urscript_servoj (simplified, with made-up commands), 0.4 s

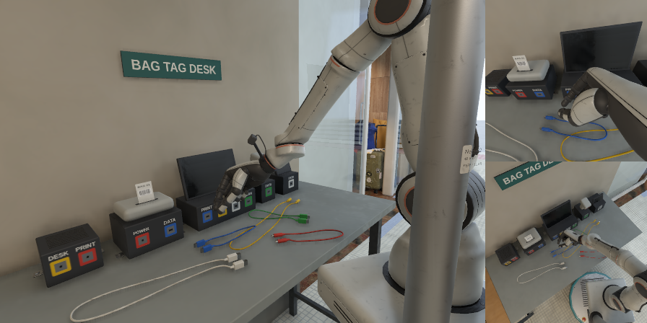R joints -22 8 131 -75 -32 122, 485 355 959, -22 62 -75, 96 28 -5, 0, tips 21 52 177, 23 80 178, 9 62 106, -14 57 94, -30 55 85. Torso joints 499. Base. Camera -303 465 1268, 95 -23 -20, -25 -97 -5
servoj([-0.3793, 0.1374, 2.2941, -1.3010, -0.5670, 2.1362])
rq_move(255)
set_thumb([0.021, 0.052, 0.177])
set_index([0.023, 0.080, 0.178])
set_middle([0.009, 0.062, 0.106])
set_ring([-0.014, 0.057, 0.094])
set_little([-0.030, 0.055, 0.085])
set_torso([0.499])
set_base([0.000, 0.000, 0.0000])

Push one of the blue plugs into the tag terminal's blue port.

servoj([-0.3863, 0.1524, 2.2960, -1.2640, -0.5636, 2.0983])
set_little([-0.029, 0.055, 0.085])
